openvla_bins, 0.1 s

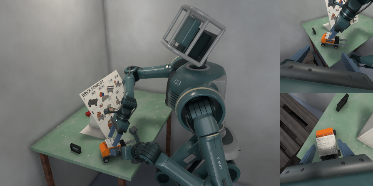R -136 233 1168, -39 89 23, -37 -38 85, 72. L -61 240 979, -47 16 87, 88 -3 48, 104. Base. Camera 802, -3 -90 -43

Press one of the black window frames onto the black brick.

136 118 124 128 128 128 167 113 130 136 122 123 121 149 128 128 128
